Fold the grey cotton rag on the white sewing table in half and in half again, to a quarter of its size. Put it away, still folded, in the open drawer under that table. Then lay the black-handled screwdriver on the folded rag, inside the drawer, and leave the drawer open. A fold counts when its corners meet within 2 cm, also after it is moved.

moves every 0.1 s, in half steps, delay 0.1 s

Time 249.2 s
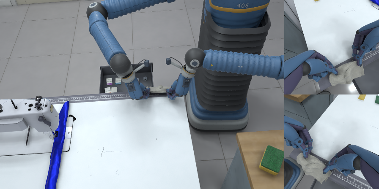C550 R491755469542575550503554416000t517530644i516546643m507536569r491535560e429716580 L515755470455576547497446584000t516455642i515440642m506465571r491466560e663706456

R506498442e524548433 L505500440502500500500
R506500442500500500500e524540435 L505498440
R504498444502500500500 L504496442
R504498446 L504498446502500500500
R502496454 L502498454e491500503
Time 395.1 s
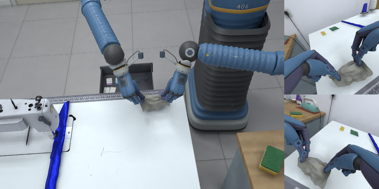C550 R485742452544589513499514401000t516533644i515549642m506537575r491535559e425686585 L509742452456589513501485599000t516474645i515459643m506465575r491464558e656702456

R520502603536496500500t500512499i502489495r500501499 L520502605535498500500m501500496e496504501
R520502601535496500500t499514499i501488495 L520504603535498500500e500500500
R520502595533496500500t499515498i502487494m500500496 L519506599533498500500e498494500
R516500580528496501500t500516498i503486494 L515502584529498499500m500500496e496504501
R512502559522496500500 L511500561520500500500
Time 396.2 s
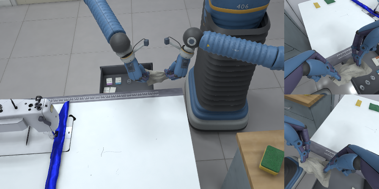C550 R491743486542578547502550414000t516533644i515549642m506537572r491535559e425675596 L515743486455578543497450587000t516474645i515459643m506465573r491464558e658701455

Rr500499502 L502498502
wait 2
R502514498502500498500 L502512498502500500500m501500496
R503530494 L501530494
R502546486504500501500 L501546486504500501500
R500548478504500501500 L502546478506500501500e505534505
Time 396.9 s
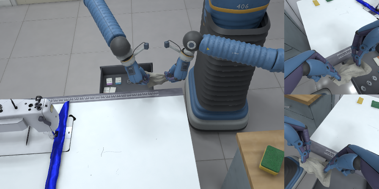C550 R491748485543577548503552414000t516533644i515549642m507537571r491535560e425677595 L515748486455578544497449586000t516474645i515459643m507465572r491464558e658703456

R502536464 L505536462e506524503
R505516452502500500500 L505516450502500500500e508512501
R506504444 L504506444502500500500e506508501
R504498442 L502498443e504504501
R504500442 L502498443e502504500
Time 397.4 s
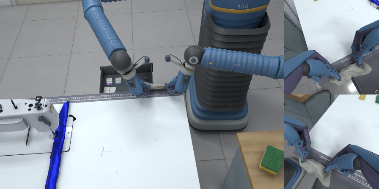C550 R492755473543575550503554416000t516533644i515549642m507537571r491535560e425688583 L515755473455576547497446584000t516474645i515459643m507465572r491464558e662708456

R504498442502500500500 L504498442502500500500e500502500
R504498442 L504498442e500502500
R504498442 L504498442e500502500
R504498444 L504498444
R504496446502500500500 L504496444500498502500
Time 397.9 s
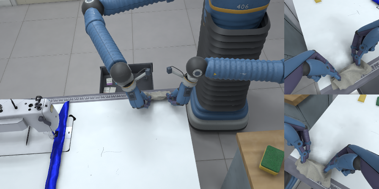C550 R492756457543575551503555417000t516533644i515549642m507537571r491535560e427701568 L515756457455575548498445583000t516474645i515459643m507465572r491464558e663708456

R504498454 L503496452
R504498464 L502498464502500500500
R504496480 L501496482
hold
hold
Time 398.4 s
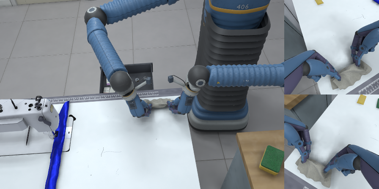C550 R493756447543574552503556417000t516533644i515549642m507537571r491535560e430708557 L516756448455574549498444583000t516474645i515459643m507465572r491464558e663709456

R502496502
hold
hold
R500496502 L502498502
hold
R500496502
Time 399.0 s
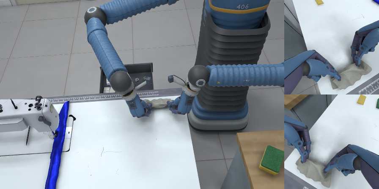C550 R492756447543574552503556417000t516533644i515549642m507537571r491535560e430708557 L516756448455574549498444583000t516474645i515459643m507465572r491464558e663709456

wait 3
Rt499505500i501496498m500499499r500499501 Lt499487499i502511494m500500497r500501501
Rt499493501i501508500m500498503r500498504 Lt499494500i501499498m500501501r500503505
Rt499480501i500520500m500499504r500497508 Lt499502500i500485500m500500502r500503510
Rt498476500i499524501m500501504r500498508 Lt498505500i499481500m500500503r500501509
Rt498482499i500517500m500500503r500499506 Li499483501m500500503r500501507
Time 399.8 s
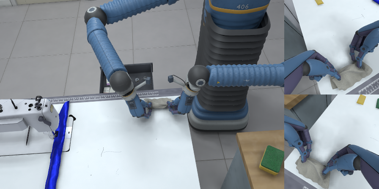C550 R492756447543574552503556417011t517522645i515561642m506535575r491532567e430708557 L516756448455574549498444583001t517473645i516450642m506465574r491468565e663709456

Ri500514501m500500503 Li499493500
Ri500513501 Lm500500503
Ri499513502m500500503
Ri499514502 Lm501500503
Ri498515502 Lt499500500
Ri498516502
Ri498517502m500499502 Lm500500503
Ri498518502
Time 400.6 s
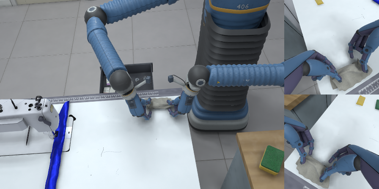C550 R492755447543575551503555417028t516509644i515569641m506535579r491531571e430708557 L516756448455575549498444583011t517478645i515439642m506466577r491468570e663709456

Ri498519502
R503498494 L503492494t498500499m500500504
R503486484i498520503 L505480485
R503472482495506505500 L509468481490504498500e497472495
R504458491484518511500 L518458491476512496500e505452493
R507450507476532518500i500507500 L530452505460522495500t499502499m500500503e518442491
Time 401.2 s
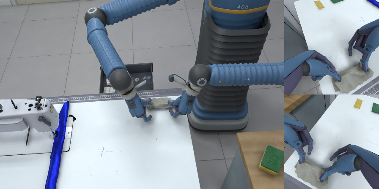C550 R492752444543577548499553415037t516508644i514586644m506535579r491531571e431708555 L517752444457577546499448585009t516476644i515439642m506466578r491468570e664706455

R513450521474542522500i501491499 L540454515450528495500e530438491
R518466526479548525500i501486499 L544468518446530496500
R518480524491554525500i501488499 L538482515447530503500
R518490522500558524500 L532496514448530507500
R520494522502558525500i500498500 L532504514448530507500e543492500
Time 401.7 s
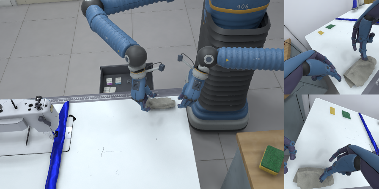C550 R495744447537591517453534419032t516508644i515575642m506535579r491531571e427699566 L527745446466593516522492597009t517476644i515439642m506466579r491468570e674691453

R522494524502558525500i500499500 L534504516446532507500e547496500
R524494527502558525500 L537504519446532509500e553508501
R526500527502558525500e517528442 L540512517448532509500t499503498m500499503e554524504
R528500525503558527500e523532431 L538512513448532509500e556532506
R522496522504548523500 L532508512456526508500e550530507
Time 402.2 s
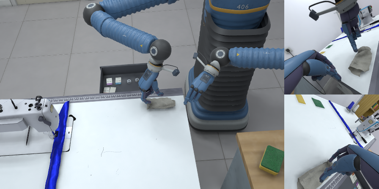C550 R499744452521598501412519456031t516508644i515574642m506535579r491531571e429703557 L536748448459589480548539578007t517474644i515439642m506465580r491468570e688691453

R516496515503532515500 L521506510471516505500
R510498510503520509500e509506471 L513504506481510503500
R509498508501514506500e507476475 L509500504486508501500
R509498508501514506500e502456478 L511500504487508502500
R509496508501516506500e502444476 L511500504487508504500
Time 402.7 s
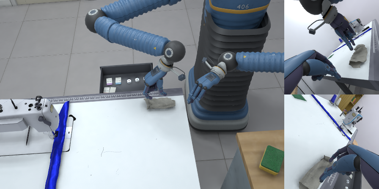C550 R502745455510599498402509480031t516508644i515574642m506535579r491531571e433705546 L540749448453581466556558560006t517473644i515438642m506465581r491468570e697696455

R509496508503516507500e502442476 L513502504485508503500
R507496507501516506500e507442475 L513502504485508503500
R506496509501516506500e509442475 L511500504486508501500
R506498509501512506500e506452481 L509502506487508502500
Re504474489
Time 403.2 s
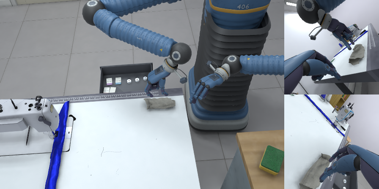C550 R503745457503600498400503495031t516508644i515574642m506535579r491531571e434689541 L542750449448575459559566547006t517473644i515438642m506465581r491468570e702700456

L504500503
R502496502500502500500
hold
R502496500500500500500
hold
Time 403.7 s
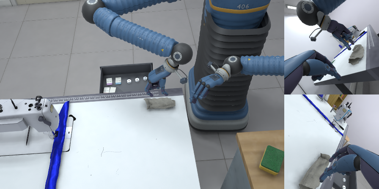C550 R504745457502600498400502497031t516508644i515574642m506535579r491531571e434686539 L543750449447574459559567546006t517473644i515438642m506465581r491468570e703701456

Rt499501500i500498500 Lt498505498i500502500
R494496501501500494500t499505501i500495500 L497496504502498500500t498508498i500498500
R484496501501500486500t499502500i500498499 L491494504504496503500t498512498i500495500
R467496500501500474500t499505501i500496499m501499499r500501497 L482492507507490505500t499516498i500491500
R453498500501500462500t499501500i500498500m501499501r500500499 L478492510511486508500t499515498i500492500
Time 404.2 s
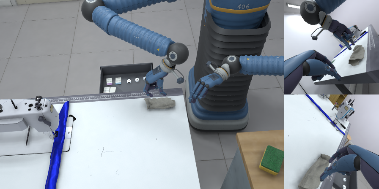C550 R501745457510600498401510497027t516510644i515571642m506535579r491531571e433686543 L541750449447574459557567548011t517476644i515435642m506465582r491468570e702702456

R443498500500500455500t499500500i500500501 L469492513513482508500e450530497
R441500500500500453500t499503500i500498500m500499499r500500499 L465490514515480509500e446530496
R441502498501500451500t499501500i500499500m500499501r500500501 L461488515516478511500e437536499
R443502498503500452500t499500500i500498500 L461488515516476513500e433542502
R452502497502500458500t499503500i501497499m500499499r500500499 L459486515516476513500e430540504
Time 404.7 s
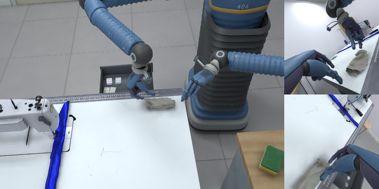C550 R488746456550587500413550497025t516512645i515568642m506535579r491531570e427687565 L532748452448575460541563566021t517483644i515428642m506465582r491468570e690709455

R466506498500500465500t499501500i500501500m500499502r500500501 L461488515516476511500e430540508
R486518499500500480500i500499500m500499501r500500501 L463490516516478511500e431538510
R500528502t499501500i500503501m500499502 L465492514514480511500m500500499e435536511
R514526502 L470496509511484508500e445532510
R526514503t499502500i500502500 L476498508509488506500t498506499e454524510
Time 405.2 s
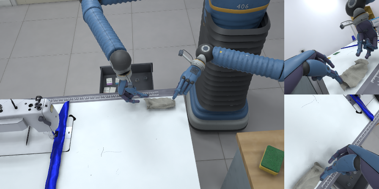C550 R483750456567574501426567498025t516512645i515568642m506535579r491531571e425687573 L521747456448576461520555581021t517483644i515428642m506465582r491468570e674719457

R532502504 L479500506e462516507
R532498504500502500500 L477506504e466512506
R534496502 L475508502e468510507
R534496502 L477510502500498502500e470510507
R532498504 L481510503
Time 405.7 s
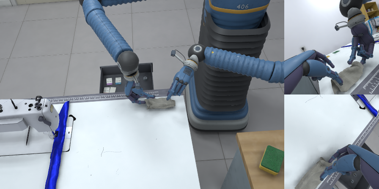C550 R491752456567574500426567498025t516512645i515569642m506535579r491531571e426688571 L515749457448576462516553584024t516486644i515428642m506466582r491468570e665723459

R528498503 L486508501m501500499
R520496504 L492502501
hold
L502496502t498503500m500500499
hold
hold
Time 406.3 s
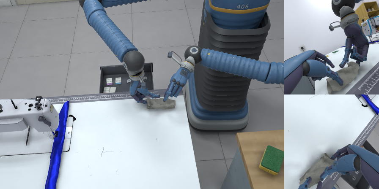C550 R496752456567574500426567498025t516512645i515569642m506535579r491531571e426688569 L512751457448576461515553584025t516487644i515428642m506466581r491468570e661725460

R502498500 L504502501
R504500501 L506510501498500500500
R506502503 L506514501
R506502503 L506514501
R504500503498498500500 L504508501
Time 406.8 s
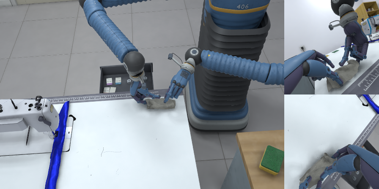C550 R496753456567574500426567498025t516512645i515569642m506535579r491531571e426688569 L512753456448576461515553583026t516488644i515428642m506466581r491468570e662726460

hold
R502496500500500500500 L502500500500500498500
Le494494499
Lt497503499
R502496502 Lt497504499
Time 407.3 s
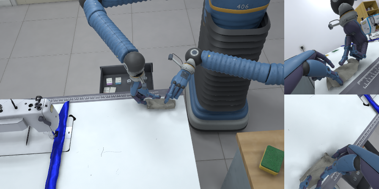C550 R497753456567574500426567498025t516512645i515569642m506535579r491531571e426688569 L513754457449577461516553584025t517487645i515428642m506466581r491468570e662726460

Lt496504499
L508500499
L514500501
L518500499t495505499
L518500499
L518500499t495506499
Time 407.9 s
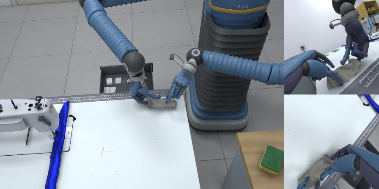C550 R497754456567574500426567498025t516512645i515569642m506535579r491531571e426688569 L515754456449576461515553584025t516487644i515428642m506466581r491468570e664726460

L516500501
L512500500e504498499
Lt495506498e500496498
hold
hold
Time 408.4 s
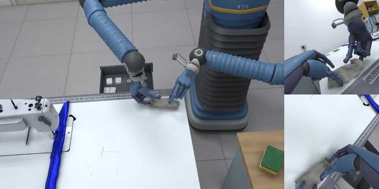C550 R497754456567574500426567498025t516512645i515569642m506535579r491531571e426688569 L517754456449576461515553584026t516488644i515428642m506466581r491468570e667726460

R505490505
R509486508 Lt494506498
R515488507
R521492506
R523496506500500502500
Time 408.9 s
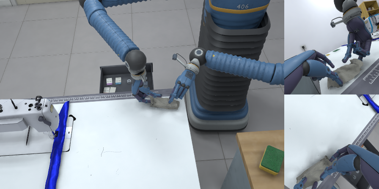C550 R499752457567574500426567498025t516512645i515569642m506535579r491531571e426688569 L517754456449577461515553584026t515488644i515428642m506466581r491468570e667726460

R523500506 Lt495507498
R518504503
R510508502
hold
hold
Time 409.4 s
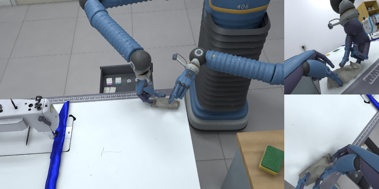C550 R502754458566575500425566497024t516512645i515569642m506535579r491531571e426689567 L517754456449577461515553584026t515488644i515428642m506466581r491468570e667726460

hold
Lt495507498
R504498501
hold
Lt495508498
R502498502i499502501
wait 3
R495498503i500503501
R487498504
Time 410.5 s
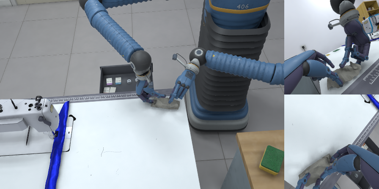C550 R503754458566575500425566497024t516512645i515567642m506535579r491531571e426689567 L517754456449577461515553584027t515489644i515428642m506466581r491468570e667726460

R483496503i500504501
R485496503 Lt496507498
R485498503i500505500
R483498505
R483498505
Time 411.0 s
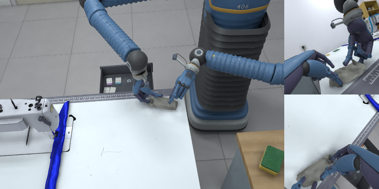C550 R499754459567575500425566497024t516512645i515567642m506535579r491531571e426688570 L518754456449577461515553584027t515489644i515428642m506466581r491468570e667726460

R485498503
R491498503i499505501
Ri499506501
hold
Lt496508498
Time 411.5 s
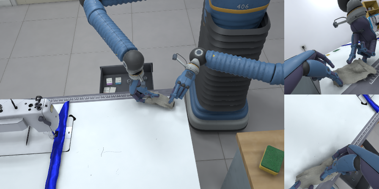C550 R495754459566575500425566497024t516512645i515568642m506535579r491531571e426688572 L518754456449577461515553584027t515489644i515428642m506466581r491468570e667726460

hold
Ri500507502
hold
L502496500
R502498500 L502488502
L501482504
L499476506t499501500
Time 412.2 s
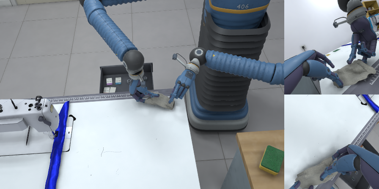C550 R495754459566575500425566497024t516512645i515568642m506535579r491531571e426688572 L518753456449577461515553584030t514492644i515428642m506466581r491468570e667725459

Ri499507501 L494472513t501497500e484488499
L488470522e474488499
L485472526500500502500e471492501
L486478524t499500500e474516508
L491482515e482522509
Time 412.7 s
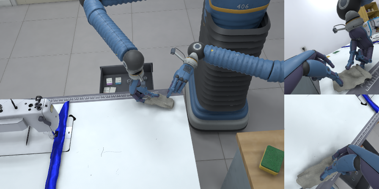C550 R495754459566575500425566497025t516512645i515569642m506535579r491531571e426688572 L515747460448576461515553583026t516489644i515428642m506466581r491468570e663723459

Le489516506
hold
Ri500507502 L502496502
hold
L503498492
L508502479
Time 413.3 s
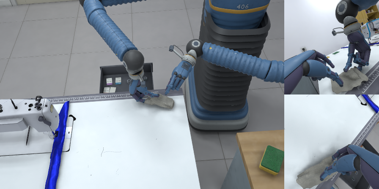C550 R495754459566575500425566497025t516512645i515569643m506535579r491531571e426688572 L514745462448576461515553583027t515489644i515428642m506466581r491468570e661725460

L512504468
L515504462e519496497
Ri500507501 L514506466
L511510474
L507518483
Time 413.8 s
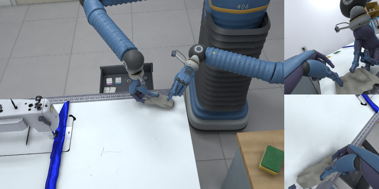C550 R495754459566575500425566497025t516512645i515569643m506535579r491531571e426688572 L516747454448576461515553583027t515489644i515428642m506466581r491468570e666725459

L506518491
L502518498e497510504
Ri499507501 L502516502e495508503
L502510502
hold
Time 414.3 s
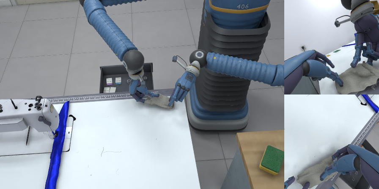C550 R495754459566575500425566498025t516512645i515569642m506535579r491531571e426688572 L517752451448576461515553583027t515489644i515428642m506466581r491468570e668728460

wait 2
Ri500506501
Ri500506500 L500500500
L498502500
L496502499
L498502498
